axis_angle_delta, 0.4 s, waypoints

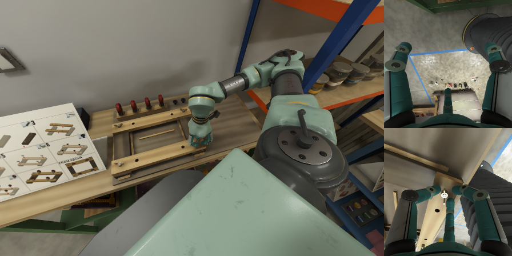R 305 -299 77, 0 0 -100, -83 55 0, 24, tips 0 -25 146, 17 7 145, -11 13 144. L 346 396 282, 0 0 -100, 0 -100 0, 142, tips 0 82 147, 71 -41 147, -71 -41 147. Base. Head -42 52. Camera 79 -51 602, 45 -42 -79, -68 -74 0

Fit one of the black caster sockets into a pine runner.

right position: 0.1 -0.1 2.6; rotation: 0.00 0.02 1.00 6.3; gripper: 3.0; thumb: 0.0 0.1 0.0; index: 0.3 0.4 0.1; middle: -0.9 -0.1 0.3
left position: 0.1 0.0 0.0; rotation: -0.99 0.12 -0.01 0.1
